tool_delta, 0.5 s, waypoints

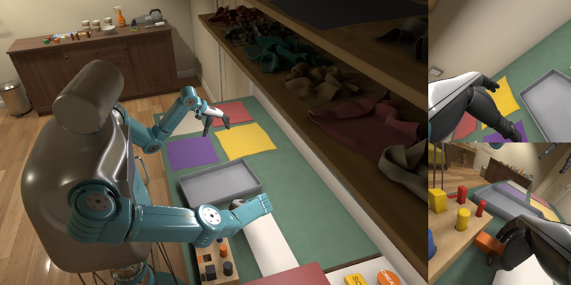R 24 1009 797, -23 97 -7, -29 0 96, 46, tips 15 17 125, 21 77 125, 4 77 125. L -37 790 1132, 0 100 -1, -89 0 -45, 96, tips 15 12 123, 21 -106 124, 4 -106 125. Base. Camera 1033, -4 60 80, 100 6 0

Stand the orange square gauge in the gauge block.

R500500500500500500483t500510500i500491500m501491500 L500500500
